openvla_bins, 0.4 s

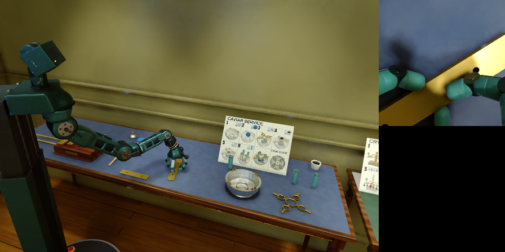R -89 274 1607, -6 97 25, -95 2 -32, 33, tips 0 -30 137, 13 7 132, -25 15 137. Base. Camera 956, 3 -90 -44

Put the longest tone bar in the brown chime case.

128 128 128 128 128 128 14 128 134 123 124 126 128 135 125 123 128 128 128
